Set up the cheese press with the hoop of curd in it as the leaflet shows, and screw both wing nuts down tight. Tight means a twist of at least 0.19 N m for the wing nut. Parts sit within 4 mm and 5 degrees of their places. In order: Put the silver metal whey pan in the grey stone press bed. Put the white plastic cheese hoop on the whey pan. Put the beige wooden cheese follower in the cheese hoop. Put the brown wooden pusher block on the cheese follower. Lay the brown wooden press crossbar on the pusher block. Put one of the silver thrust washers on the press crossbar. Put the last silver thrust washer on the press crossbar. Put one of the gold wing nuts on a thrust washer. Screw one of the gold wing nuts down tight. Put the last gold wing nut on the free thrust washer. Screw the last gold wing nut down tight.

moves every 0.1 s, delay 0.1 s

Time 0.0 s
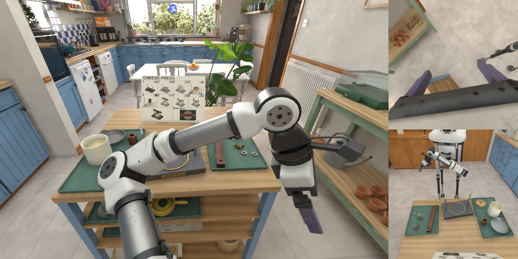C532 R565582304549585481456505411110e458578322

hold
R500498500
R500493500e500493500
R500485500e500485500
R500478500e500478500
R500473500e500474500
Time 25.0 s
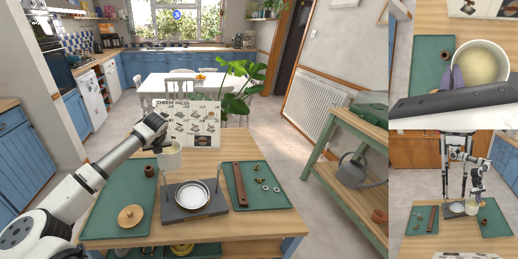C532 R465619390483586548595501531005e424588288

R539501456
R537506457e499508496
R532519464e500515497
R524531472e500522495
R514534483e501522495
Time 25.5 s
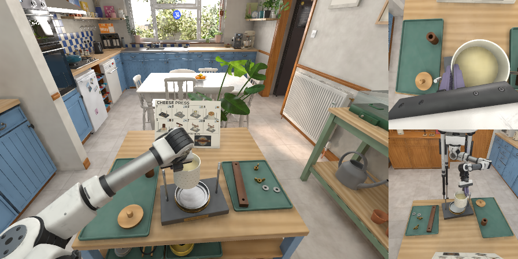C532 R483624370483586549595501531005e423593286

R506527492e500515495
R501518498
R501511499
R501505499
R500501499
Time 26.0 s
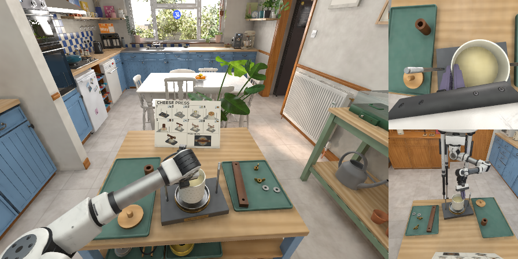C532 R486636367483586548595501531005e424598285

hold
hold
hold
R501503500501500498500
R501508501501501497500
R501510501
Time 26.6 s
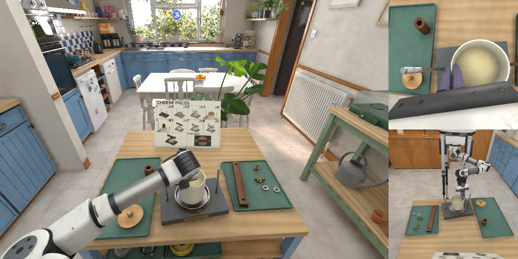C532 R486638367484586548595500531005e423600284

R501507501
R501505500
R500503499
R500503499
R501503499
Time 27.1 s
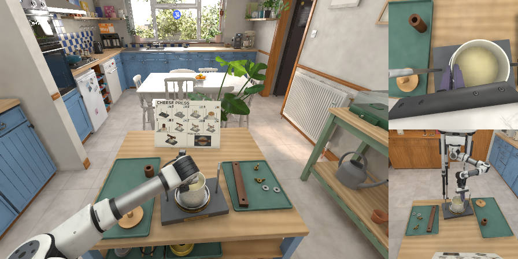C532 R486642368485586548595500530005e424602283

hold
hold
hold
R500501500500500500514
hold
hold
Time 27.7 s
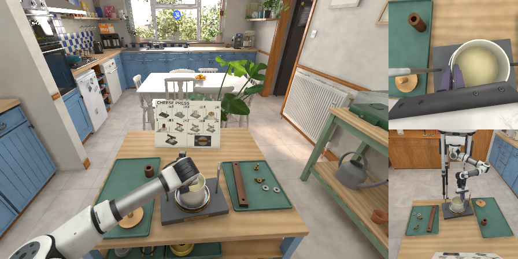C532 R486643368485586549595500530005e424602283

hold
hold
hold
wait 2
R500492500
R499482499500500500525
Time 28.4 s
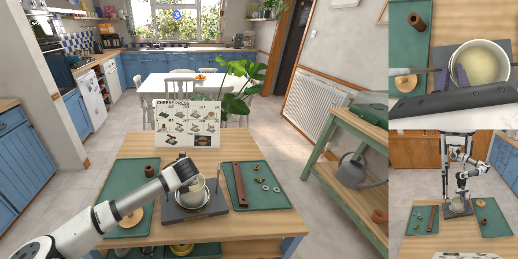C532 R486643368485586549595499530019e424602283

R494473492499500500500
R487470482
R478482469499500500500
R470498460498500500500
R463509457
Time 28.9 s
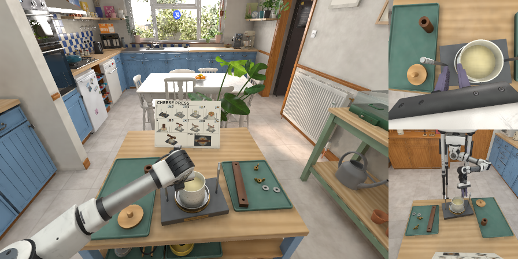C532 R479633359485587548595500530019e418598271

R459512462498500499500
R453513474498500499500
R449515488
R446516502498499500500
R447517511498499500500
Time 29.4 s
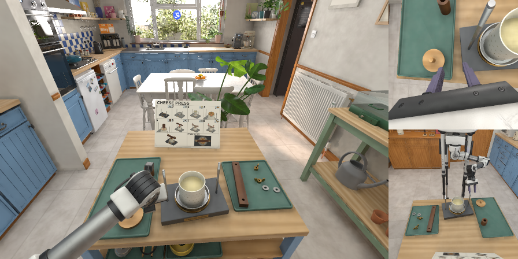C532 R456639346486588545595500531044e414602243

R451518515498500500500
R458519514
R473517510499500500500
R488516504
R498510501
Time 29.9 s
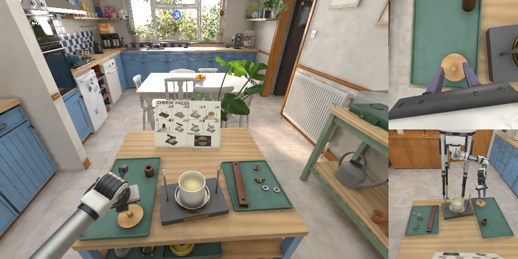C532 R435648352486590542595501531044e415604241

R499505501
hold
hold
hold
R501505500
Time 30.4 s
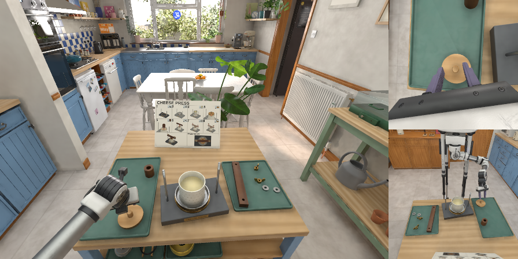C532 R435650352485589542595501531044e415604241

R500512500
R500521500500499500500
R500526500
R500526500
R500521500
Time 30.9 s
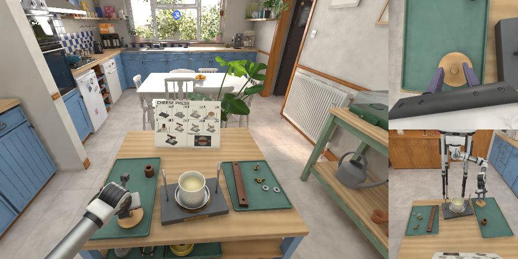C532 R435661352485589542595501532044e416609240

R500516499
R500511499
R500506500
hold
R500500500
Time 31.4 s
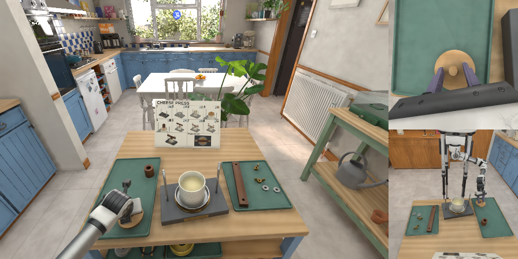C532 R435666352485589542595501532044e417612240

hold
R500500500500500500460
R500500500500500500460
R500500500500500500460
hold
hold
R500500500500500500468
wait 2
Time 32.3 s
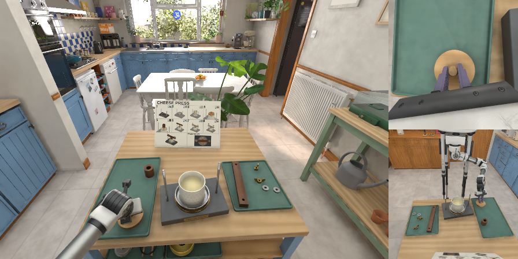C532 R435666352485589542595501532021e417612240

R500499500
R500493500
R500484500
R500471500
R500461500
R500451500
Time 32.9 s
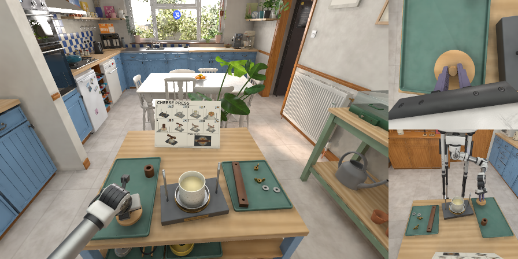C532 R435655352485589542595501532021e416607240

R500446500
R500443500
R501443501
R504444502
R509445503
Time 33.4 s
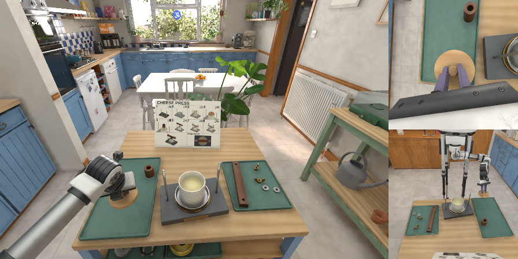C532 R436626352485589542595501532021e413592243

R519449506
R528454509
R538464513e503477534
R546473515
R551484516
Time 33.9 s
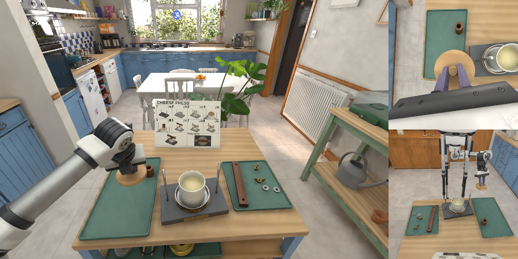C532 R449606356485589542595501532021e413580254

R553492517
R554498517
R554500517
R553505517
R552511516
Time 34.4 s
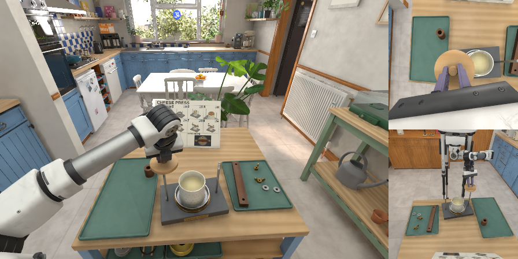C532 R480603365485589542595501532021e422570281

R547522515
R541532513
R530542509e513520525
R519545505e508524516
R509539502
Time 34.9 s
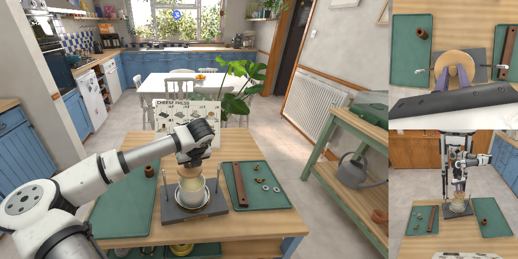C532 R498621371485589542595500532021e430577297

R504529500
R500518500
R500512500
R500507500
hold
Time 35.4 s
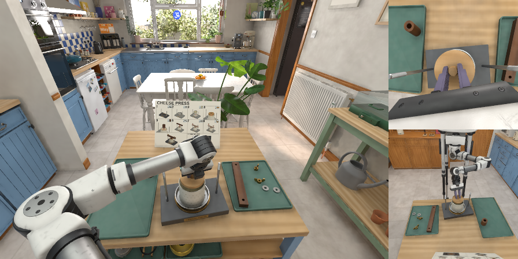C532 R499631371486589543595500532021e430582298

hold
hold
hold
R499501500501500501500
R499503500503500501500
R499504500503500501500
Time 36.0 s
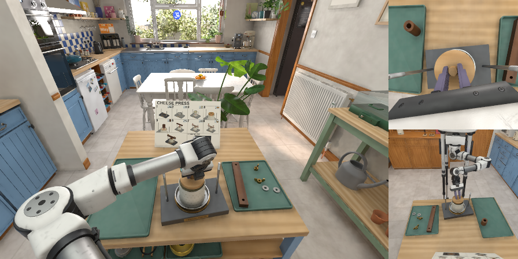C532 R499632371485588544595500532021e430582298

R500504500502500501500
R500505500
R500506500
R500506500
R500505500
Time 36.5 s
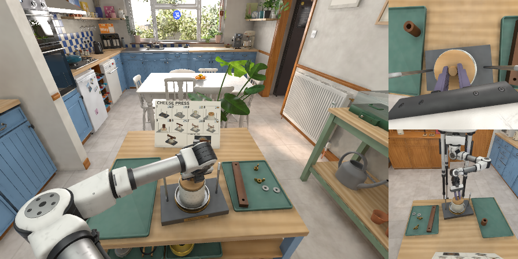C532 R499635371484588546595501532021e430583298

R500505500501500500500
R500505500
R500505499
R500505499
R500505500
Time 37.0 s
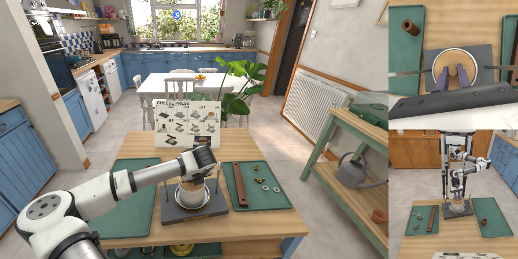C532 R499637371484587546595500532021e430585297

R500505500
R500505500
R500506500
R500506500
R500505500
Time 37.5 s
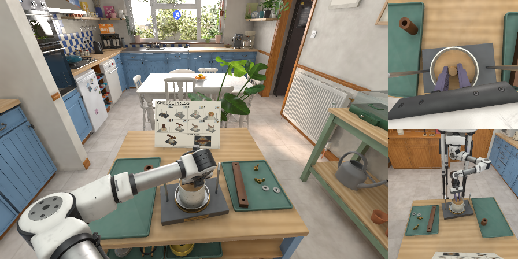C532 R499640371484587546595500532021e430586297

R500500500
hold
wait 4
R500500500500500500513
hold
hold
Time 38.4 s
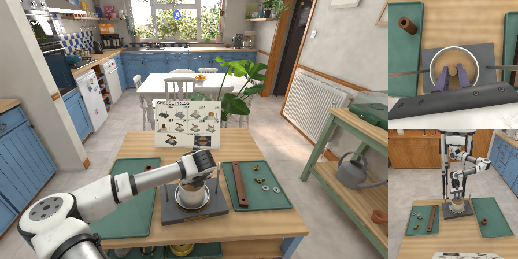C532 R499640371484587546595500532022e430586297

hold
hold
hold
R500491500
R500481501500500500538
R497468507
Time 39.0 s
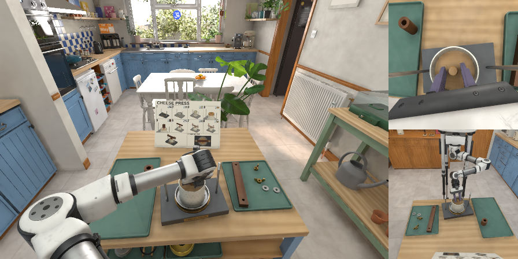C532 R499638371484587546595500532034e430585297

R492461515501500500500
R485466530
R479478543502500501500
R475489551
R472494551
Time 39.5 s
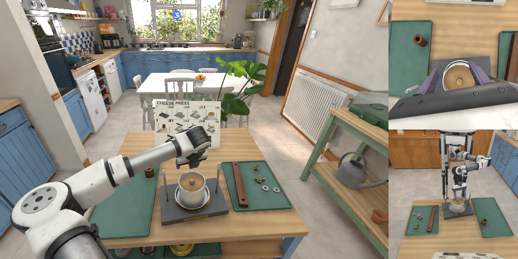C532 R492623385484586548595500532072e432578300

R466497547502500500500
R459499542
R452504533503500501500
R447507524
R444512515503500501500
